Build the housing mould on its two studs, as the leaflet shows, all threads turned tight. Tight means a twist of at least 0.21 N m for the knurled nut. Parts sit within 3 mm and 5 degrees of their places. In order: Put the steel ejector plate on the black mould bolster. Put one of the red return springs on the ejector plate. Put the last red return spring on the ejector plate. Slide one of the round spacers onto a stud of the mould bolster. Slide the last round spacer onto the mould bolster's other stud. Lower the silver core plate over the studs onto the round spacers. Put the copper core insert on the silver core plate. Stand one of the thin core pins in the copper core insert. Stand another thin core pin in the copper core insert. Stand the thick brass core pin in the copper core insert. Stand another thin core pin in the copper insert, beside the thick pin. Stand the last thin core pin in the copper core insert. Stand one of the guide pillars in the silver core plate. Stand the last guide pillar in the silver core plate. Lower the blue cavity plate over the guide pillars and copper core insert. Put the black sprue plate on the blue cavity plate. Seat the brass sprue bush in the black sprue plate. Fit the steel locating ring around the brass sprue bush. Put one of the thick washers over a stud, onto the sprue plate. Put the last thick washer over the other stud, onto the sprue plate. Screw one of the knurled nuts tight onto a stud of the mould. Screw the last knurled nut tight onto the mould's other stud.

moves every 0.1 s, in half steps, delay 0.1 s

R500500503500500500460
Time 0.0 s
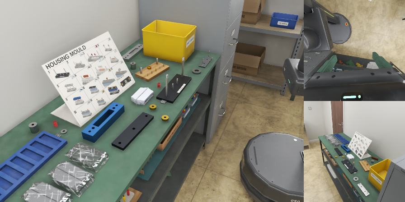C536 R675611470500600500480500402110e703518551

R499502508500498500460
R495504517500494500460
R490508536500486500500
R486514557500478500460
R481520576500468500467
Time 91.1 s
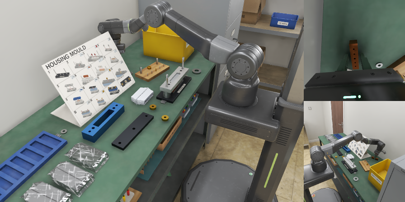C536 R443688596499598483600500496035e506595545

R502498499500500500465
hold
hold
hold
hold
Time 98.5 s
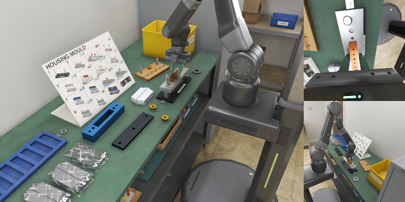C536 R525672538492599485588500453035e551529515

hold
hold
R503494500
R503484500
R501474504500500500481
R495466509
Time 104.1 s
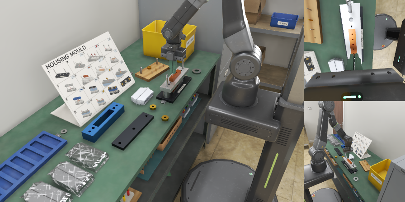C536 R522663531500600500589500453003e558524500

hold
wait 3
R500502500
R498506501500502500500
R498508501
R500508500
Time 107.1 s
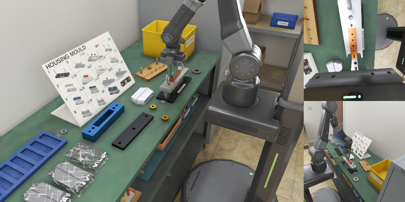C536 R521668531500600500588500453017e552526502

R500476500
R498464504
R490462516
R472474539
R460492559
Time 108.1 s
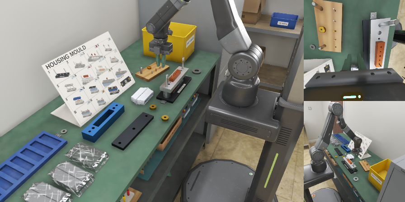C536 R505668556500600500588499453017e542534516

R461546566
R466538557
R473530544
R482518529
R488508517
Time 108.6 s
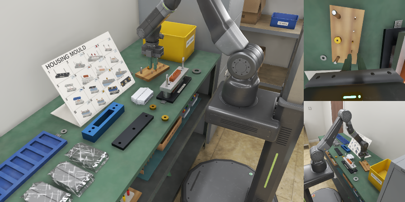C536 R496678570500600500588500453017e532545527

R495502507
R500500500
hold
hold
hold
R502506499
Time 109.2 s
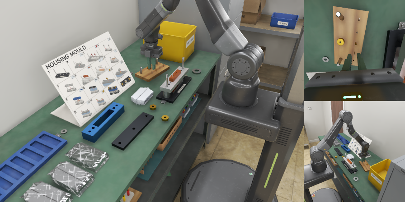C536 R496678571500600500588500453017e531546528

R502514499
R502524499500498500500
R502530496
R500524497
R502514499
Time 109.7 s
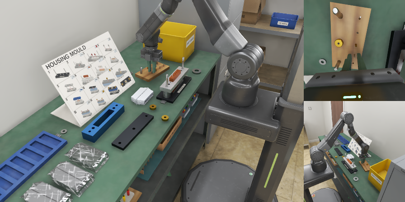C536 R496685571500600500589500454017e528549530

R502506499
hold
hold
R502498499501500502484
hold
R502498499500500500500
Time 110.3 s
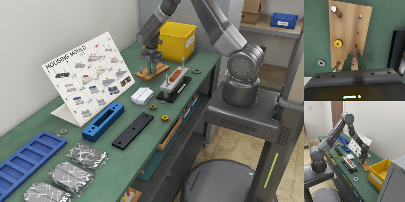C536 R496686571500600500589501453017e528550530

R502500499
hold
hold
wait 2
R502494499
R502482499
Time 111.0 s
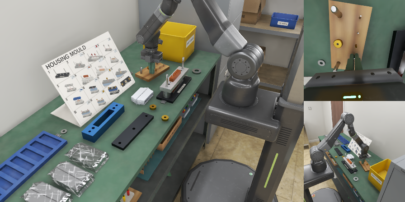C536 R496685571500600500589500453003e528550530

R505472493
R513464485
R527456466
R541452445
R551450432
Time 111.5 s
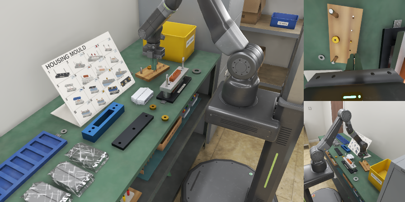C536 R501675564500600500589501454003e536540523

R555448424
R555452421
R557456420
R556466423
R555480431
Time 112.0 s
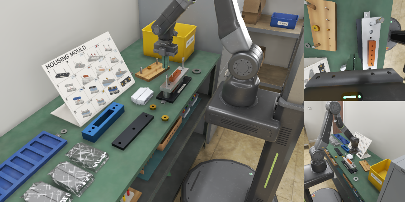C536 R516663543500600501588501453003e553527507

R545494447
R530500467
R518502484
hold
hold
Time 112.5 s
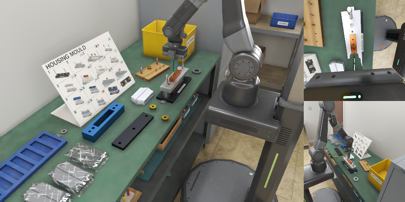C536 R524662535500600500589500454003e558524502

R500500500
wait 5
R499502498
R499506498498502501500
R499508498
R499508498
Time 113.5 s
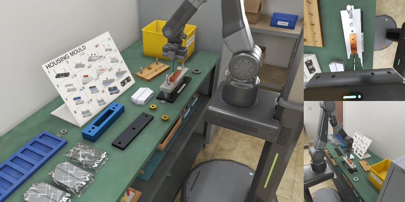C536 R523664534499600499588500453003e557525503

R502508499
R502510499
R500512497
R500510497
R502510499
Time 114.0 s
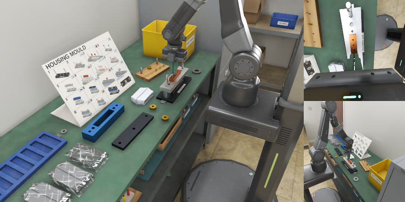C536 R523666534499600500588500453003e554526504

R502510499
R502506499
hold
hold
R502500499
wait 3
R502500499500500500514
hold
hold
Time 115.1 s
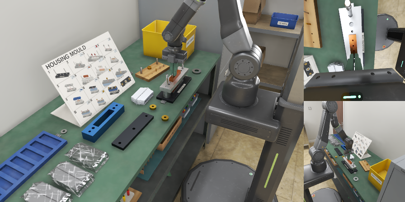C536 R523668534499600500588500453003e553526504

hold
hold
R500498500
R500496500
R500490500
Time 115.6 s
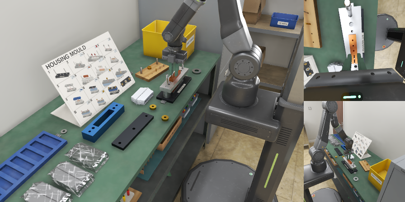C536 R523667534499600500588500453017e553526504

R500478503
R498464507
R490462520
R479474547
R467492569499500498500
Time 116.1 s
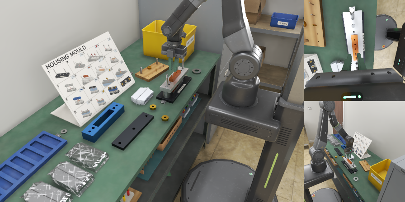C536 R522660538499600500588501453017e558524504

R463512580
R463530582
R463542580
R464548577503500500500
R464548574
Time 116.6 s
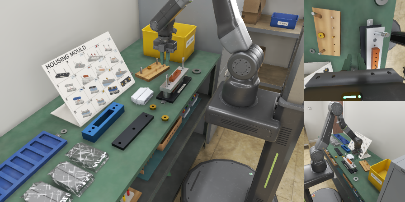C536 R511667560500600499588499453017e544535520

R465546568
R468538560
R475528545
R485516530
R492508516
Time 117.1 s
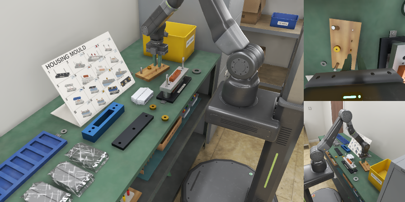C536 R502678576500600499588499453017e535545532

R497502505
hold
hold
hold
hold
R502506499500498500500
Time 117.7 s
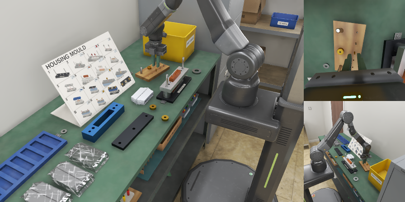C536 R501678577500600500588500453017e534546532

R503514498
R503524498
R503530498
R502526499
R502516499
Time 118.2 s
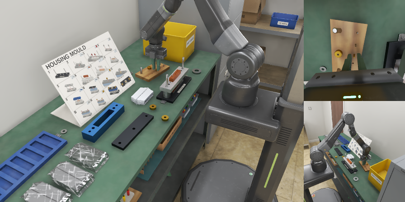C536 R502685577500600500589500453017e531550534

hold
hold
R499498498500500500484
hold
hold
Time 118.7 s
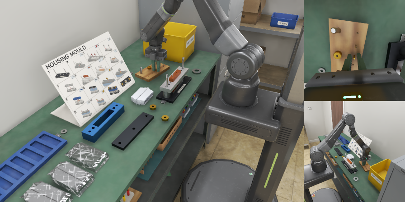C536 R501686577500600500589500453015e531550535

hold
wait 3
R502498499
R502496499
R502488499
R503476498
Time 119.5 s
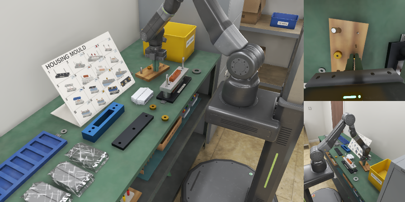C536 R501685577500600500589500453004e531550534

R511466489
R520460477
R534454456
R545450437
R550448425
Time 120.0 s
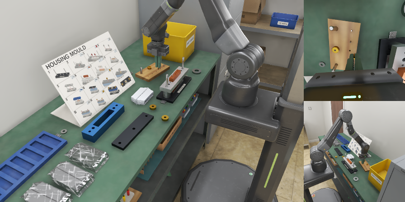C536 R507675570500600500588500453004e540539526

R554448420
R550452415
R546460413
R542474417
R536488426500500500500
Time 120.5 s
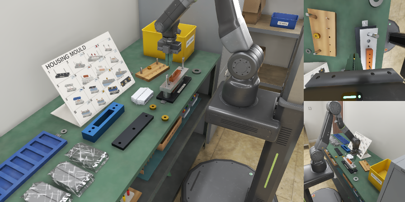C536 R521663548500600500589500453004e556526508

R526500449
R517504469
R507502487
hold
hold
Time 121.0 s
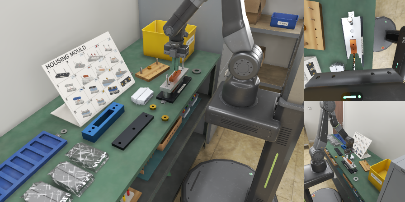C536 R526662538500600500588500453004e559524504

hold
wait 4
R502502499
R499506498
R499508498498502501500
R499510498
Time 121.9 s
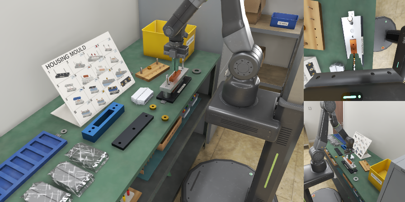C536 R525664538500600500588500453004e557525505

R502510499
R502510499
R502510499
R500510500
R500508500
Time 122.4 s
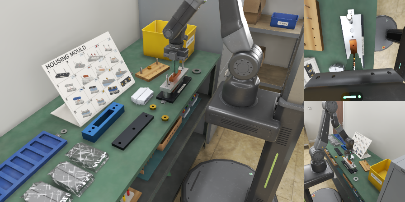C536 R525667538500600499588500453004e554526506

R502508499
R502508499
hold
hold
R502500499
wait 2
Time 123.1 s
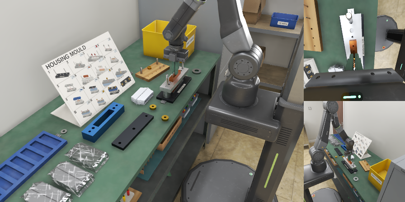C536 R525668538500600499588500453004e553527507

hold
R500500500500500500513
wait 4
R502498499
R502496499
R502488499
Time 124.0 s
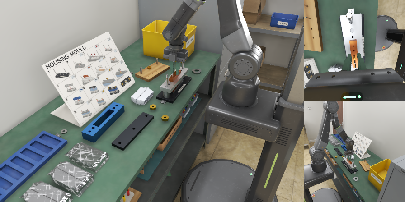C536 R525668538500600499588500453017e553527507

R501478502
R499466508
R490462523
R480474549
R473494572
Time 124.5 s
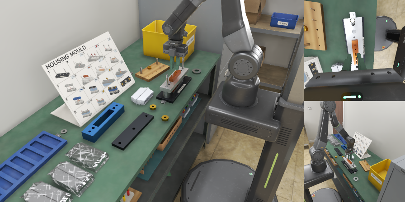C536 R524660542499600499588500453017e558525506

R470514585
R469528587
R470538585502498499500
R472546581
R470548579
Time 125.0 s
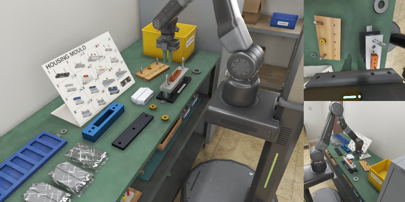C536 R515667565500600499588499453017e546535523

R472546575
R477538564
R480528549
R486516531
R494508518
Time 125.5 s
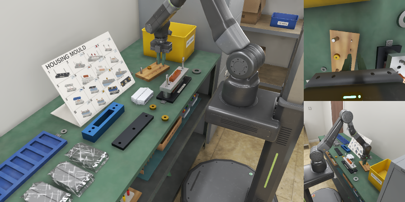C536 R508678582500600499589499453017e537546536

R498502507
hold
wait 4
R500498497
hold
hold
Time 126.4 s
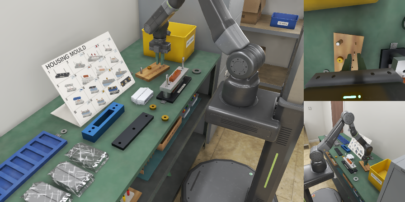C536 R507678584500600500588500453017e537546536

R502504499
R503514498
R503524498
R500530497501502502500
R500524497
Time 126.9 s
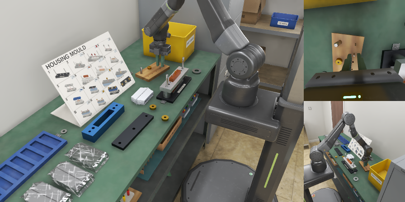C536 R507683584500600500588500453017e535549538

R502514499
R502506499
hold
hold
R500498500500500500483
hold
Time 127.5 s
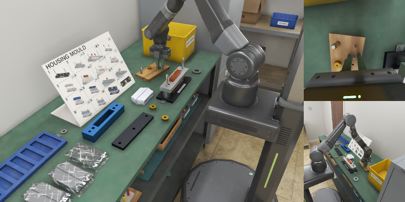C536 R507686584500600500588500453017e534550539

R502498499
hold
hold
hold
hold
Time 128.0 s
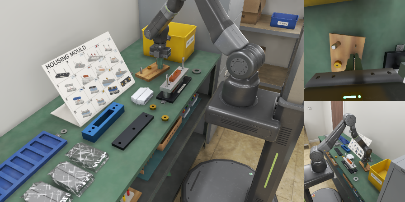C536 R507686584500600500588500453003e534550539

hold
R500496497
R500490497
R502480496
R505470493
R509464485
R520458467
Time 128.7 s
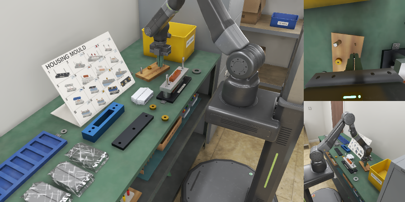C536 R508680583500600500588500453003e537546536

R531456448
R535452434
R536450426
R535452422
R533458419
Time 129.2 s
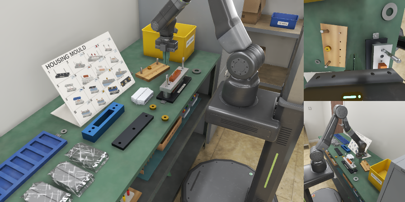C536 R517667565499600500588501453003e548533521

R534466417
R534476417
R532488427
R527500441
R521504458
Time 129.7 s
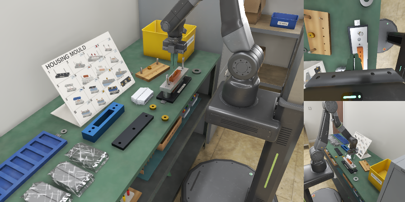C536 R526662545500600500588500453003e558525507

R513504475
hold
hold
hold
R502500499
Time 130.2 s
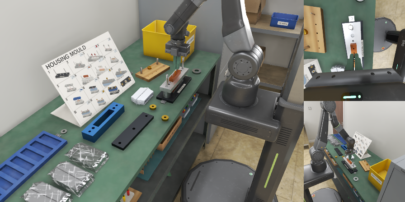C536 R527663541500600500588500453003e559525506

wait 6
R500500500
hold
hold
hold
R500500500
R500506500
R500508500500498500500
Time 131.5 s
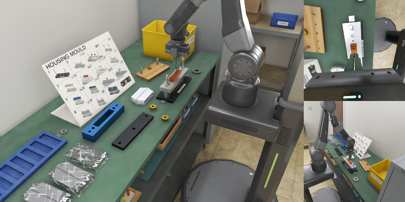C536 R527663542500600500588500453003e558525506

R500510500
R500510500
R502510499
R500508500
R500508500
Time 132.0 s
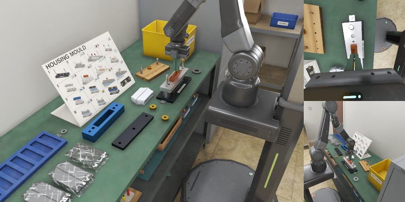C536 R527666542500600500588500453003e556526508

R500510500
R502510499
R502506499
hold
hold
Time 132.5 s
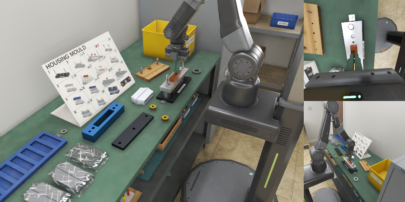C536 R527668542500600500588500453003e554527509

R502500499
hold
hold
hold
R502500499500500500514
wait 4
R500498500
R500494500
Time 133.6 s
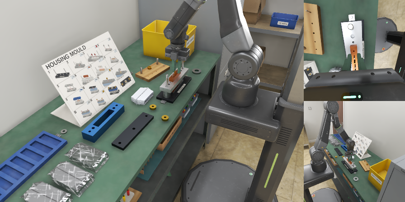C536 R527668542500600500588500453017e554527509

R500488500
R500478503
R497466510
R493464526500504500500
R485476555500516500500
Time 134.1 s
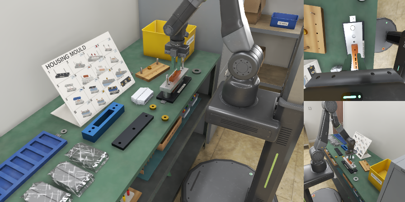C536 R526662543500600500588500453017e559525507

R477494574500526500500
R475510578500532500500
R477518574500534500500
R479524567502536499500
R482528562502536499500
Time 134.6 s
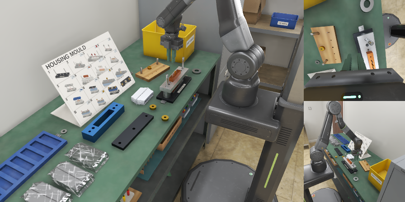C536 R520663563500600499572500431017e551531520

R483530559501536502500
R484532561501536502500
R485534562502536499500
R484536561502534499500
R486534557501528502500
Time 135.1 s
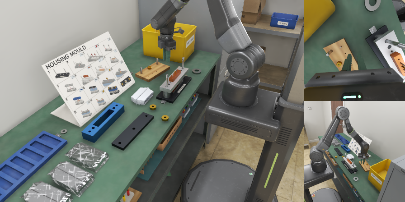C536 R515672580501600500544500410017e543541534

R490528549501522502500
R494518535500516500500
R496510518500508500500
R499504506
R500500500
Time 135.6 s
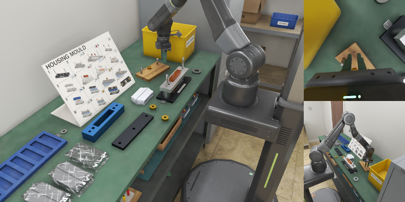C536 R513678591500600500530499405017e540547540

hold
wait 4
R502496496
hold
R500498497
hold
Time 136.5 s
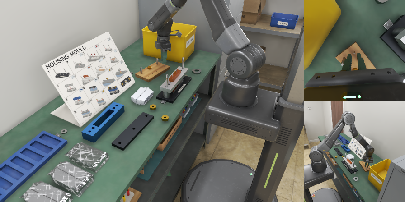C536 R513678591500600500530500405017e540547540

hold
R502504499
R503512498502502499500
R503524498
R502530499
R503526500501500502500
